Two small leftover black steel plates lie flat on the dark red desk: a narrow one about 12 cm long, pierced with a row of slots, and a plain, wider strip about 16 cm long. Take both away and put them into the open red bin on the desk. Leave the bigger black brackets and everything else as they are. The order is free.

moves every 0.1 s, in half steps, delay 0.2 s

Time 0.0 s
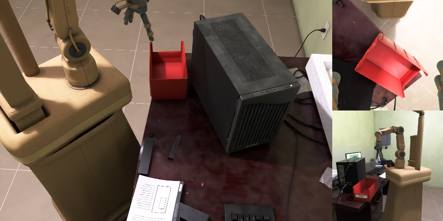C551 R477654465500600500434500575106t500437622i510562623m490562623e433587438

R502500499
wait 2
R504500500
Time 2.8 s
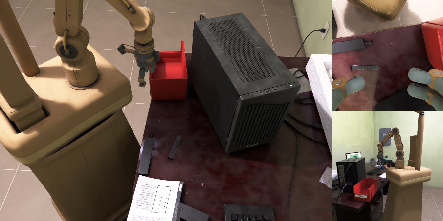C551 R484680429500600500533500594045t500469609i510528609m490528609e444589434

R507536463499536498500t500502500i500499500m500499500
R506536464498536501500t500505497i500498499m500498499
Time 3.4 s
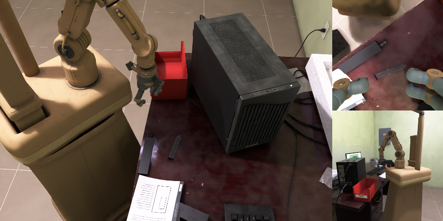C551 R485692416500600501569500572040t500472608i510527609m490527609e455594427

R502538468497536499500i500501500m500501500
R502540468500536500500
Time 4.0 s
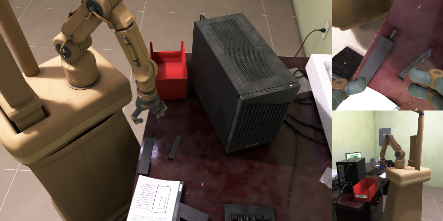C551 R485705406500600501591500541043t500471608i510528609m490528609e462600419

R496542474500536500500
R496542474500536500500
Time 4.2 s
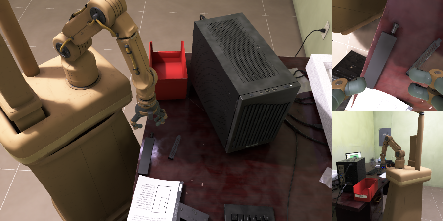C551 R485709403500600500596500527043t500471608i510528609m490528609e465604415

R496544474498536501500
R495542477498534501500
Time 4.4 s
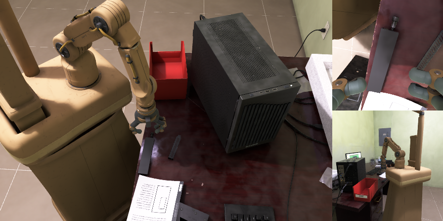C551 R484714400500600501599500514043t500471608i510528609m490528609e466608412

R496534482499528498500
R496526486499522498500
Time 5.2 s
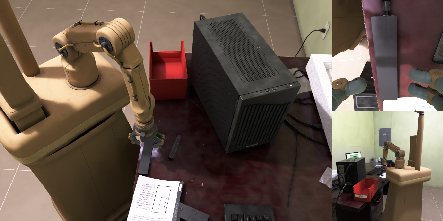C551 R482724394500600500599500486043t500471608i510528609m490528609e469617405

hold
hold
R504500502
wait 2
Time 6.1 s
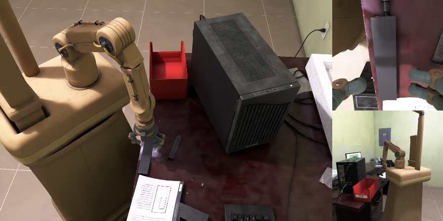C551 R483725394500600500599500486043t500471608i510528609m490528609e469617405

R500546500
R501542502
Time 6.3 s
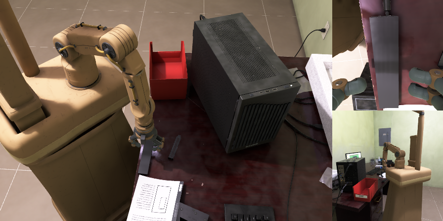C551 R482731394500600500599500486043t500471608i510528609m490528609e471623403

R501536502
R501526502
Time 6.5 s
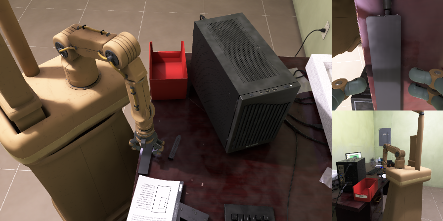C551 R482735394500600500599500486043t500471608i510528609m490528609e472625402

R503518501
R501510502
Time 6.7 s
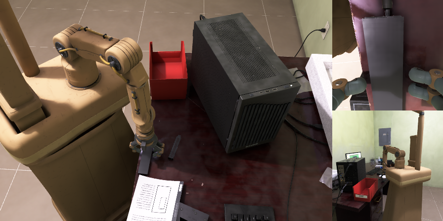C551 R482739394500600500599500486043t500471608i510528609m490528609e473629401

hold
hold
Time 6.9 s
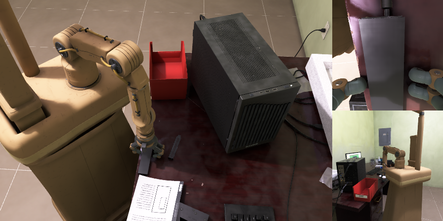C551 R482740394500600500599500486043t500471608i510528609m490528609e474631401

Rt500504500i500498500m500498500
Rt500506500i500495500m500495500
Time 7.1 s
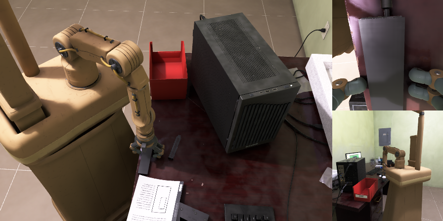C551 R482740394500600500599500486043t500471608i510528609m490528609e474631401

hold
hold
Ri500496500m500496500
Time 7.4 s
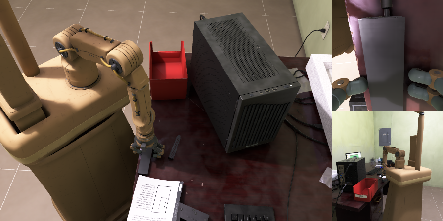C551 R482740394500600500599500486037t500475608i510526609m490526609e474631401

Ri500496501m500496501
Rt500497501i500496501m500496501
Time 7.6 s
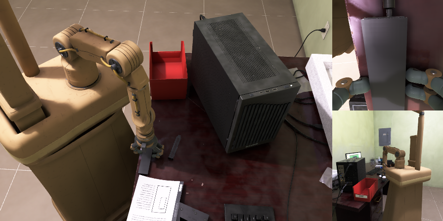C551 R482740394500600500599500486034t500476608i510524609m490524609e474631401

Rt500500499i500499500m500499500
Rt500505498i500497499m500497499
Rt500510496i500495497m500495497
Ri500494497m500494497
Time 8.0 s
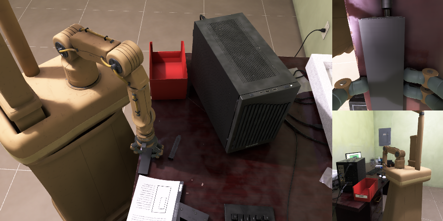C551 R482740394500600500599500486032t500476608i510521609m490521609e474631401

Rt500510496i500492497m500492497
Rt500509497m500492498
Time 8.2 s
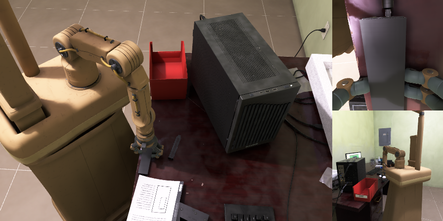C551 R482740394500600500599500486030t500477607i510521608m490521608e474631401

Ri500492498
hold
R503498501
R503488501
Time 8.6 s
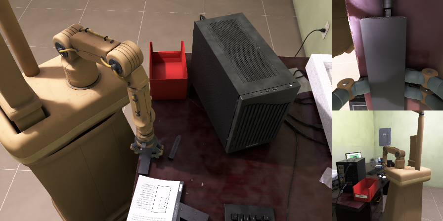C551 R482740394500600500599500486029t500477608i510521608m490521608e474631401

R501476502
R504458510500498500500
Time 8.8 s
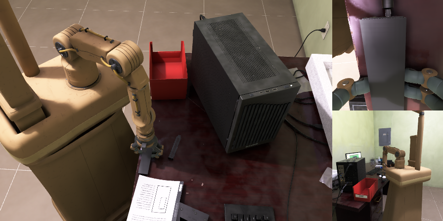C551 R482739394500600500599500486029t500477608i510521609m490521609e474630401

R505442520500496500500
R511430540500494500500
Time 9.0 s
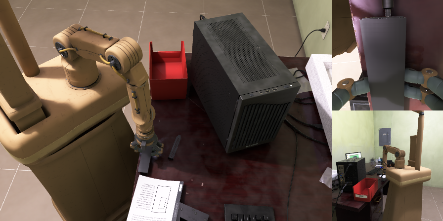C551 R482735395500600500599500487029t500477608i510521609m490521609e473626403

R515426562500492500500
R519430576500494500500
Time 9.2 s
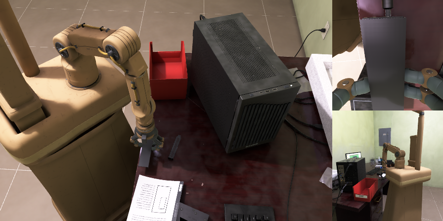C551 R483727399500600500599500489029t500477608i510521609m490521609e472619407

R519434584501494502500
R522442592501494502500
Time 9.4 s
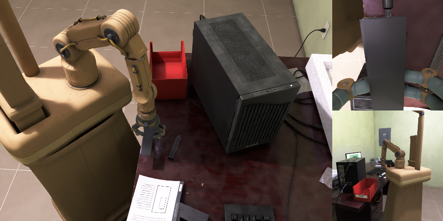C551 R485721405501600499600499491029t500477608i510521609m490521609e472615410

R522450597503494501500
R522456600503496501500
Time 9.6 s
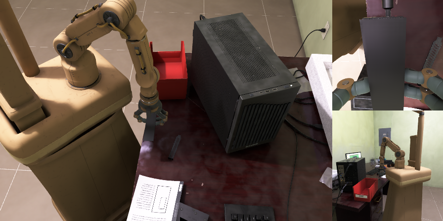C551 R487713414500600499600500493029t500477608i510521609m490521609e470608419

R524464603503496501500
R523470606503496501500
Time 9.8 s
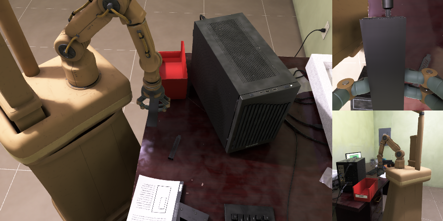C551 R490707428500600499600500496029t500477608i510521609m490521609e468602431

R522476608503496501500
R525484609502496499500
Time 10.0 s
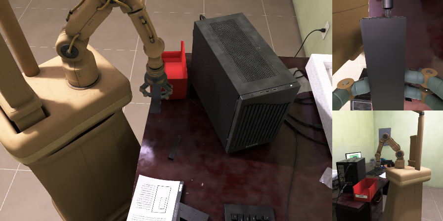C551 R491704436500600499600500497029t500477608i510521609m490521609e467601435

R524490607502496499500
R522496608503496501500
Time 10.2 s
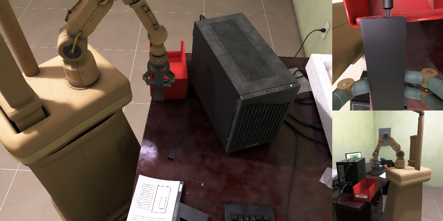C551 R494702451500600499600500499029t500477608i510521609m490521609e466601445

R522500608503496501500
R520504605
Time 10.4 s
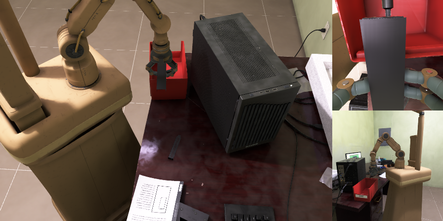C551 R497701463500600498600500500029t500477608i510521609m490521609e466603451

R519508596504498500500
R516510579504496500500
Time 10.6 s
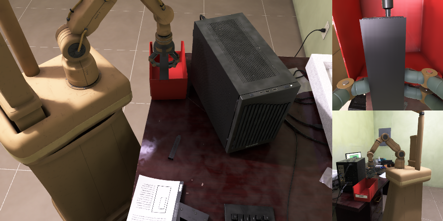C551 R499701474500600498600500501029t500477608i510521609m490521609e467606457

R512510558
R508506532
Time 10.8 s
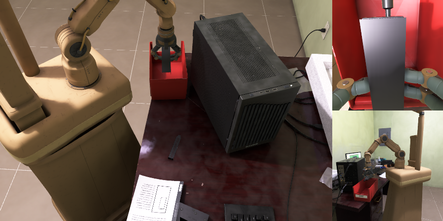C551 R500702482500600499600500502029t500477608i510521609m490521609e467608459

hold
hold
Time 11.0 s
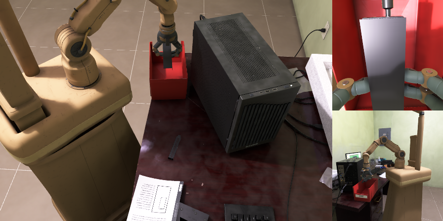C551 R501703488500600500600500503029t500477608i510521609m490521609e468612463

hold
hold
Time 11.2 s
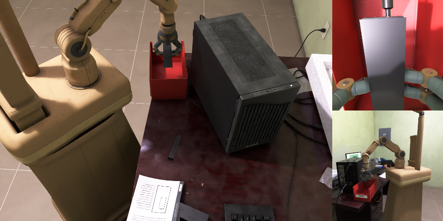C551 R501703488500600500600500503029t500477608i510521609m490521609e468612464

hold
R503500498
hold
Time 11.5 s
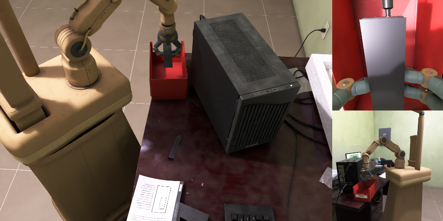C551 R501703488500600500600500503029t500477608i510521609m490521609e468612463

hold
hold
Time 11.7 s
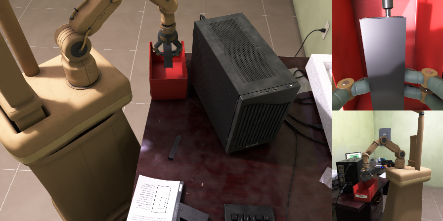C551 R501703488500600500600500503029t500477608i510521609m490521609e468612463

R501524497
R499552498
R500574500
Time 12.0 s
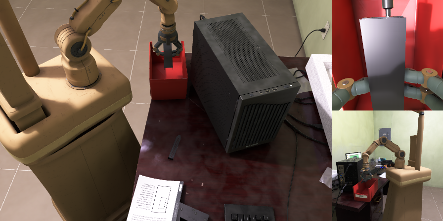C551 R501704488500600500600500503029t500477608i510521609m490521609e469613464

R502586499
R502590499
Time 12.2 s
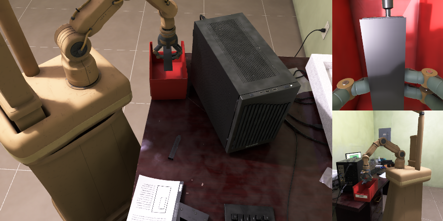C551 R501711488500600500600500503029t500477608i510521609m490521609e471618466

R502586499
R501572497
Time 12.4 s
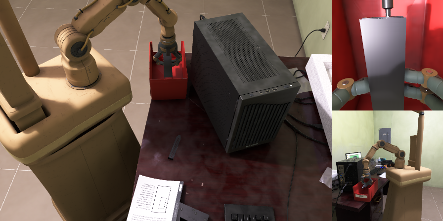C551 R501721488500600500600500503029t500477608i510521609m490521609e474626467

R501558497
R502542499
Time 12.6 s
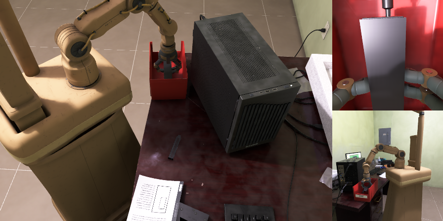C551 R501730488500600500600500503029t500477608i510521609m490521609e475633468

R502528499t500507498i500494498m500494498
R500514500500500500500t500502499i500498499m500498499
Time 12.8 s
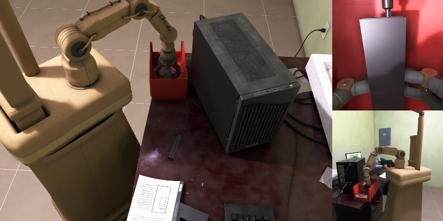C551 R501735487500600500600500503029t500477608i510521609m490521609e476635469

R500504500t500499500i500501500m500501500
Rt500499500
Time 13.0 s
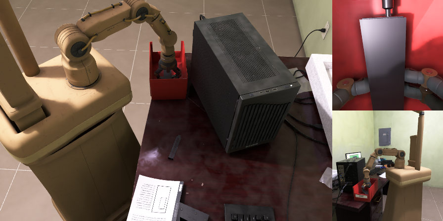C551 R501739487500600500600500503029t500477608i510521609m490521609e476639469

R501498497t500498500i500502500m500502500
Rt500498500i500502500m500502500
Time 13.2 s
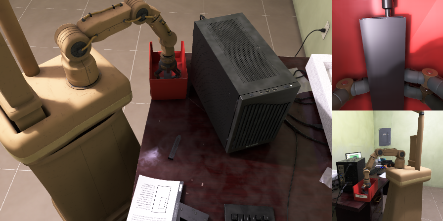C551 R501739488500600500600500503031t500476608i510522609m490522609e476639469

R502500499t500495500i500505500m500506500
Rt500496500m500505500
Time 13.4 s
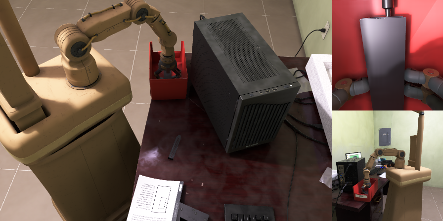C551 R501739487500600500600500503033t500475608i510523609m490523609e476639469

hold
Rt500499500
